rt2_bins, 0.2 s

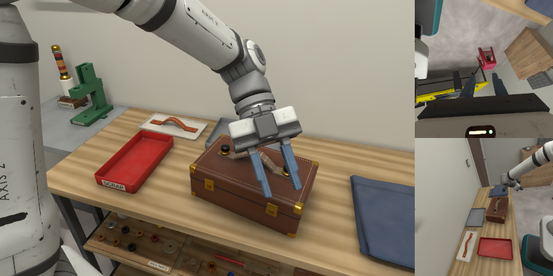R 376 -215 1055, -43 -60 -67, 64 -73 24, 38. Camera 58 -292 1355, 68 48 -56, 56 -82 -1

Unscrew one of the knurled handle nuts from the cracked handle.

0 149 154 124 148 108 122 167
